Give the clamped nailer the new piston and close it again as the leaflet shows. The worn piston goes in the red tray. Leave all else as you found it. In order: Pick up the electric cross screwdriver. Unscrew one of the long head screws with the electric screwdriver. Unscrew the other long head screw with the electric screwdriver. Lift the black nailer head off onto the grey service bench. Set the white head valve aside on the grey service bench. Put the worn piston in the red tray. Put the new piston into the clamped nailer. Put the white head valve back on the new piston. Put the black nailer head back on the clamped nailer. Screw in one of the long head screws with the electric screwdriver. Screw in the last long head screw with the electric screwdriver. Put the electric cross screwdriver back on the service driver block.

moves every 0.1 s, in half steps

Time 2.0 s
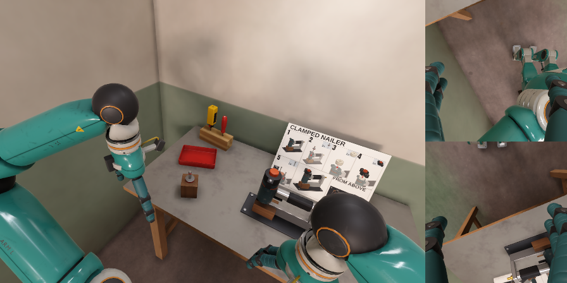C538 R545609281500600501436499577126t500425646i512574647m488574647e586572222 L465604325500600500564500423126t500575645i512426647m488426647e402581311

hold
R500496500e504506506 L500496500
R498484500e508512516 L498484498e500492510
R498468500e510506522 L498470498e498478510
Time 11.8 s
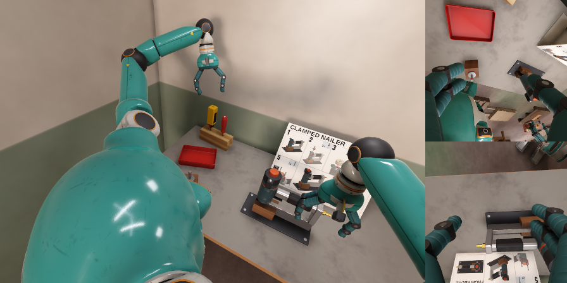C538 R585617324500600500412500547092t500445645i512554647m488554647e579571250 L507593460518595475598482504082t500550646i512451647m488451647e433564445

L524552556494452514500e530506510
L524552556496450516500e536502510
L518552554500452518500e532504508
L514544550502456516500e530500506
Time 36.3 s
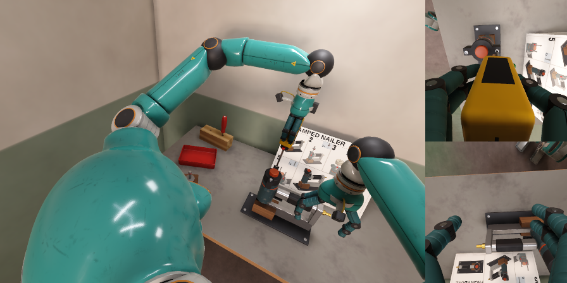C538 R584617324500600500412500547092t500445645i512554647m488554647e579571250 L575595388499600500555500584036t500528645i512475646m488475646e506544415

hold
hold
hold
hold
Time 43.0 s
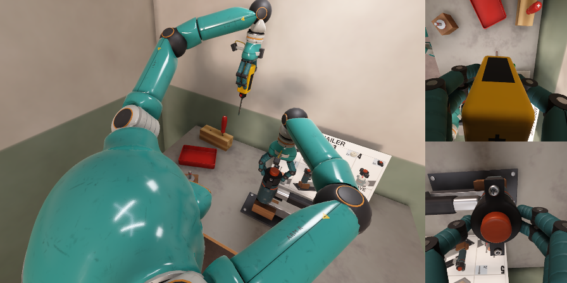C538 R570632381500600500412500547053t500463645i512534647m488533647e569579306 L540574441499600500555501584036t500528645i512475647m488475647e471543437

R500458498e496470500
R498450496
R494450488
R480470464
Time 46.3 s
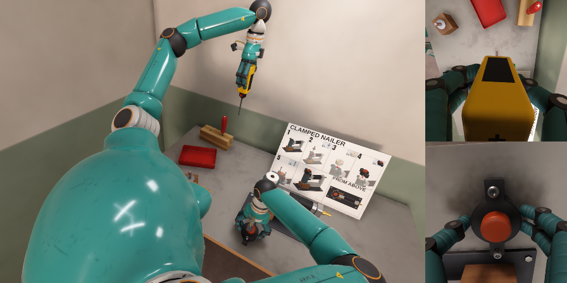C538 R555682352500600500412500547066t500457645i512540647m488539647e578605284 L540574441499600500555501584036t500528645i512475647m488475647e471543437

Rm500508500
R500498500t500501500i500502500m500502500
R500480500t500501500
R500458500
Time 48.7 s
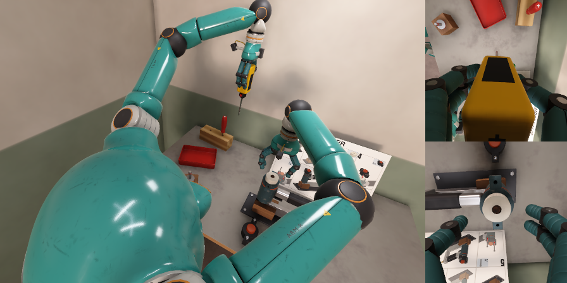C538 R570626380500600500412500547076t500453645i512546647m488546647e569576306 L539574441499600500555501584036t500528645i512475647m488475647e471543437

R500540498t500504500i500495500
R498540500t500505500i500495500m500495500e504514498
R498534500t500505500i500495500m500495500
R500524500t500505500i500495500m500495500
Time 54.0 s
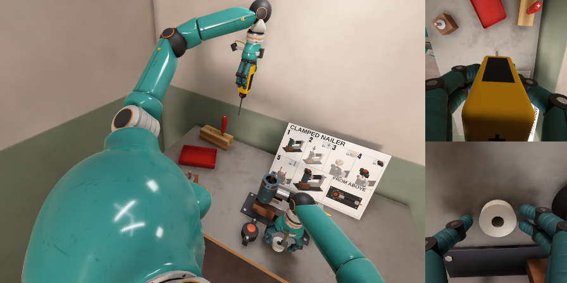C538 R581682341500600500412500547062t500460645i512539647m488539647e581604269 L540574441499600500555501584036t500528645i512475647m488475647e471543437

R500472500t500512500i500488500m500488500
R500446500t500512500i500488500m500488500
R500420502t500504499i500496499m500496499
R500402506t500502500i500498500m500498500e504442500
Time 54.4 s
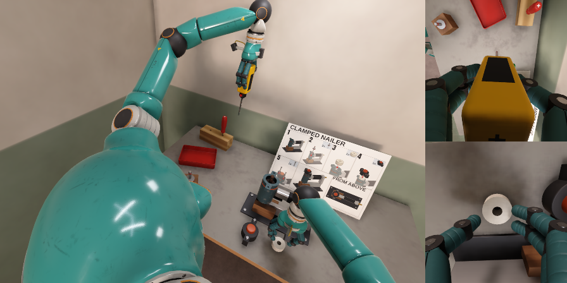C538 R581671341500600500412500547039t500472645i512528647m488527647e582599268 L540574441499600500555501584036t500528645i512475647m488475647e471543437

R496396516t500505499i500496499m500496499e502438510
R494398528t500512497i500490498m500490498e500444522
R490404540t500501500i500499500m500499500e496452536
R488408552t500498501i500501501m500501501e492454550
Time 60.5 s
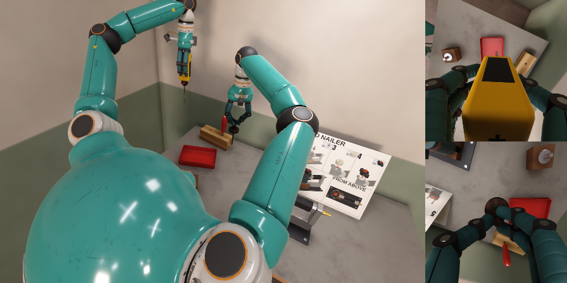C538 R533602418501600500400501505001t500490645i512508646m488507646e557562350 L479574460499600499514501599036t500528645i512475646m488475647e419543427

B500501581
B501501580
B501501576
B500501571
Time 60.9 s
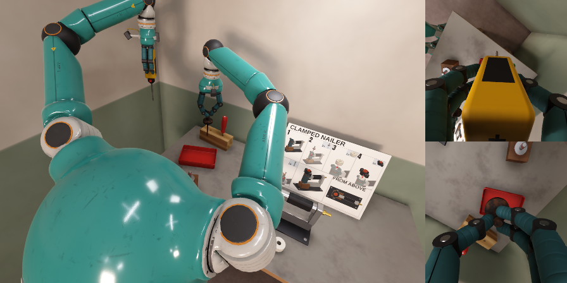C538 R503602432501600500402501479001t500490645i512508646m488507646e546562370 L440574458499600499488501599036t500528645i512475646m488475647e393543413

B500500567
B501500561
B501501553
B500501544
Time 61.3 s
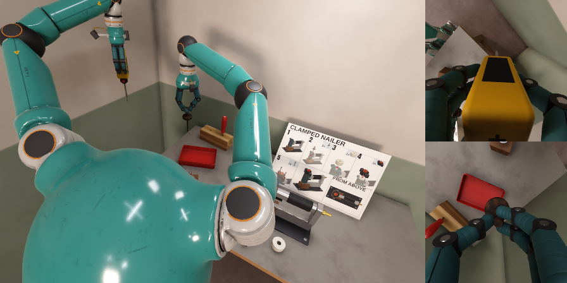C538 R482602436500600500407501462001t500490645i512508646m488507646e534562384 L415574452499600499471501596036t500528645i512475646m488475647e376543398

B500500535
B500500525
B500500515
hold
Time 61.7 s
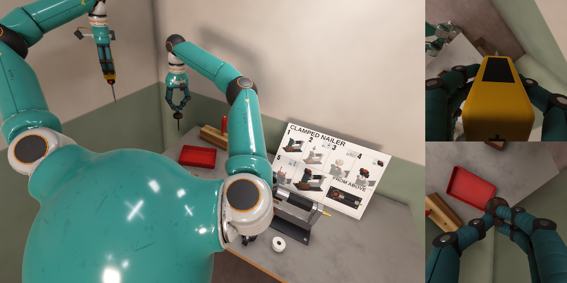C538 R474602437500600500410501456001t500490645i512508646m488507646e528562389 L406574448499600499465501594036t500528645i512475646m488475647e370543390

hold
hold
hold
hold
R502506502498506502500
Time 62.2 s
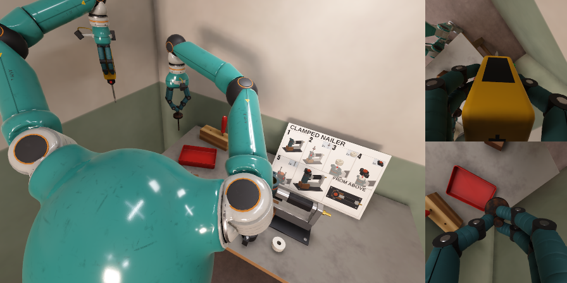C538 R474602437500600500410500456001t500490645i512508646m488507646e529563389 L406574448499600499465501594036t500528645i512475646m488475647e370543390

R506512504494516504500
R510520506492524506500
R512526506490530508500
R514528508488534508500
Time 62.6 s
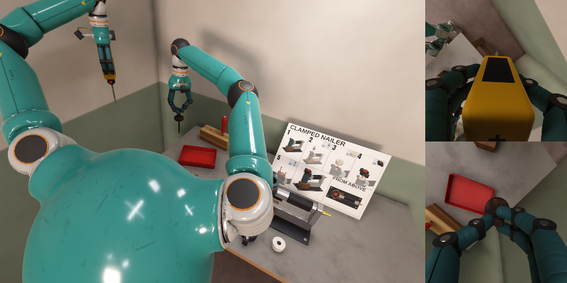C538 R476606438496600495404494472001t500490645i512508646m488507646e530566390 L406574448499600499465501594036t500528645i512475646m488475647e370543390

R516528508488536508500
R514528508488536510500
R514530508488534510500
R514530508488534508500
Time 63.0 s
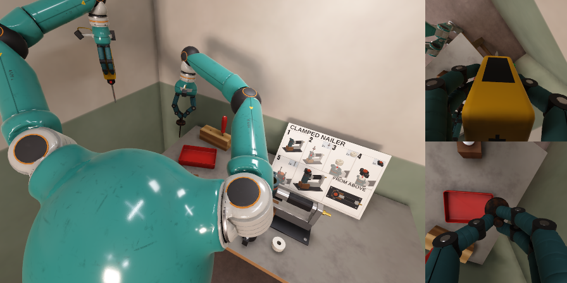C538 R479613440487598488401486498001t500490645i512508646m488507646e534571391 L406574448499600499465501594036t500528645i512475646m488475647e370543390

R514528508488534508500
R514528508488534510500
R514530508488536510500e526520500
R516530508488536508500
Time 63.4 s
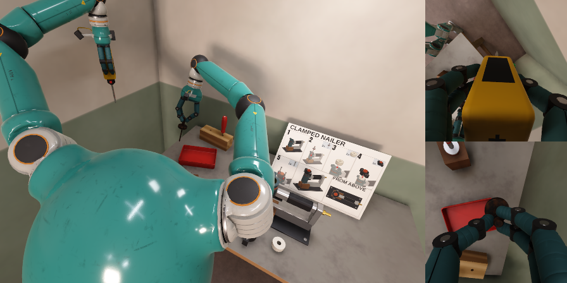C538 R482619442476596484405481526001t500490645i512508646m488507646e539577391 L406574448499600499465501594036t500528645i512475646m488475647e370543390

R514528506488534508500
R514528506488534510500
R514528508488534510500
R514530508488534508500
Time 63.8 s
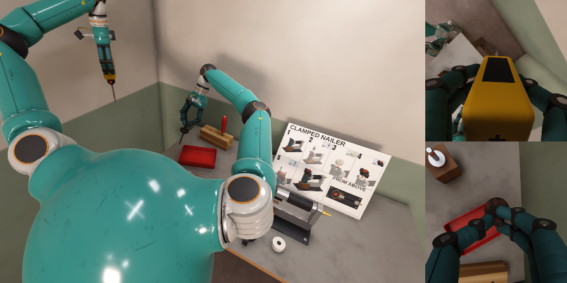C538 R484625443466592483417478551001t500490645i512508646m488507646e544582391 L406574448499600499465501594036t500528645i512475646m488475647e370543390

R514530506488534508500
R514530506488534510500
R514528506488534510500
R514528508488534508500e532520490
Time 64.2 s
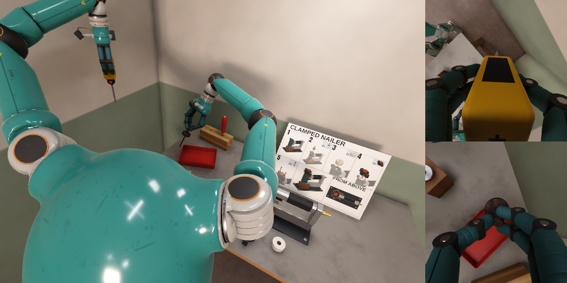C538 R487632445455588485434479572001t500490645i512508646m488507646e551588390 L406574448499600499465501594036t500528645i512475646m488475647e370543390

R514528506488534508500e532518490
R516530506488536508500e534522488
R514528506488536510500
R514530506488534510500
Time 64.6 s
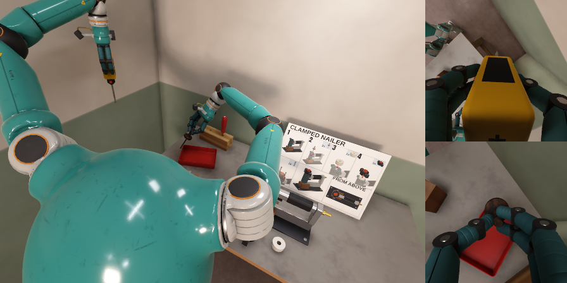C538 R490638447446584490456483588001t500490645i512508646m488507646e558593387 L406574448499600499465501594036t500528645i512475646m488475647e370543390

R514530506488534510500
R514528506488534508500
R514530506488534508500
R514530506488534510500
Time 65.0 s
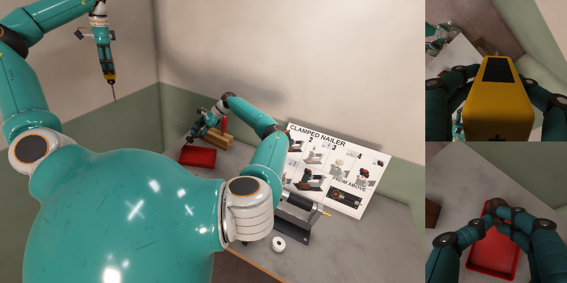C538 R493644448439579497481490598001t500490645i512508646m488507646e564599384 L406574448499600499465501594036t500528645i512475646m488475647e370543390

R514530506488536510500
R512526506490534508500
R512524504490530508500e522510484
R508520502492522506500e516506488
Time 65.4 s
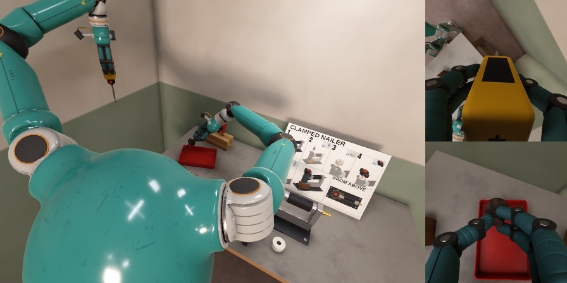C538 R495649450435576505504496600001t500490645i512508646m488507646e569603380 L406574448499600499465501594036t500528645i512475646m488475647e370543390

R504512502496514504500
hold
R502500502500502500500
hold
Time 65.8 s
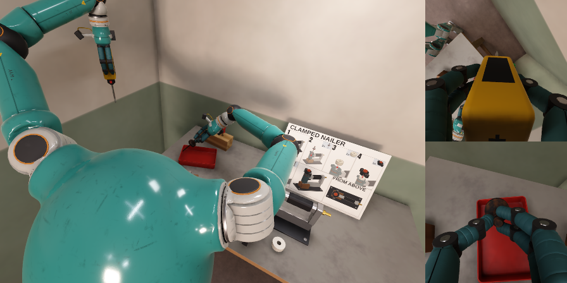C538 R496652451434574509513500599001t500490645i512508646m488507646e570603380 L406574448499600499465501594036t500528645i512475646m488475647e370543390

hold
R508514508500504500500
R514530516498508500500
R512542514498508500500
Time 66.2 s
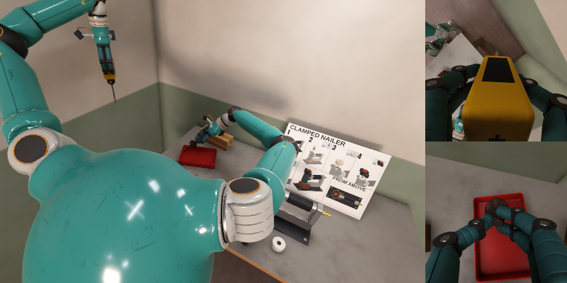C538 R497655452434574510516500599001t500490645i512508646m488507646e570605380 L406574448499600499465501594036t500528645i512475646m488475647e370543390

R506544506
R506546500
R512546496
R522542492
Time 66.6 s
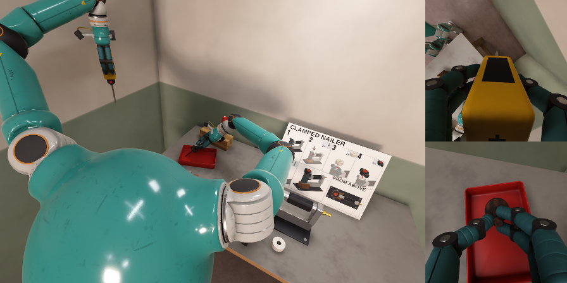C538 R499665453434574511518501598001t500490645i512508646m488507646e569611379 L406574448499600499465501594036t500528645i512475646m488475647e370543390

R528540490
R530540492
R528540492
R522538492
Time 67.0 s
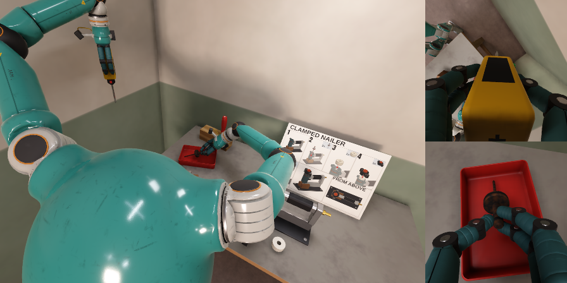C538 R505673451434574512518500598002t500490645i512509647m488508647e571616376 L406574448499600499465501594036t500528645i512475646m488475647e370543390

R516532494e506508494
R508518496e504502498
Re502500500
hold
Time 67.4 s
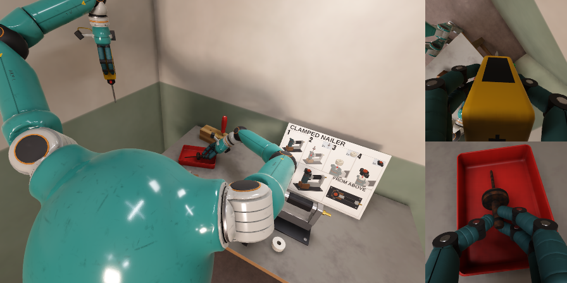C538 R507678450434574512518500598003t500490645i512510647m488508647e572617375 L406574448499600499465501594036t500528645i512475646m488475647e370543390

hold
Rt500505498i500495498m500495497
R500498500t500502499i500498499m500498499
Rt500499500i500501500m500501500
Rt500498500i500502500m500502500
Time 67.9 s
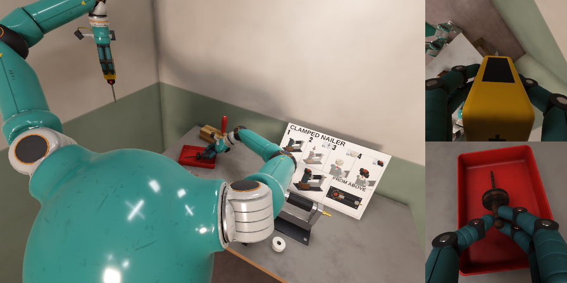C538 R507677450434574512518500598005t500489645i512510646m488510648e571617375 L406574448499600499465501594036t500528645i512475646m488475647e370543390

Rt500496500i500504500m500503500
Rt500496500i500505500m500504499
Rt500492500i500507500m500509499
Rt500494500i500505500m500509499
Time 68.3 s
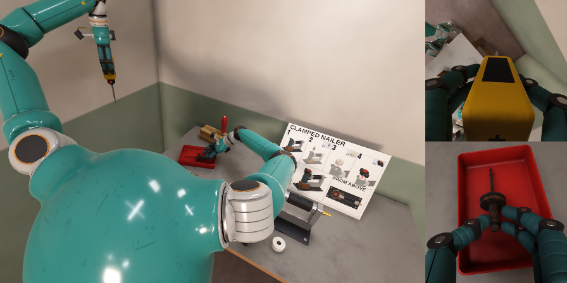C538 R507677450434575511518500598017t500482645i512516646m488515647e571617375 L406574448499600499465501594036t500528645i512475646m488475647e370543390

Rt500497500m500505499
Rm500501500
hold
hold
R500478500t500494500i500506500m500506500
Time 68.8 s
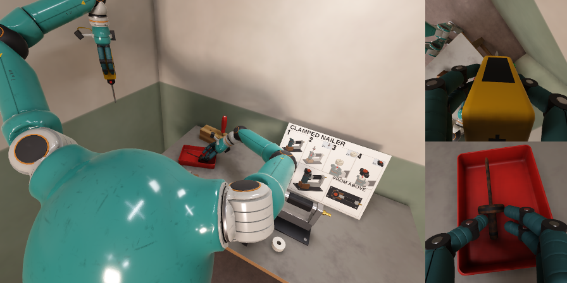C538 R507677450434575511518501598021t500481645i512518646m488518647e571617375 L406574448499600499465501594036t500528645i512475646m488475647e370543390

R500454498t500493500i500507500
R496436488504492496500m500506500
R492432472506482490500
R484444452510468482500e514446502
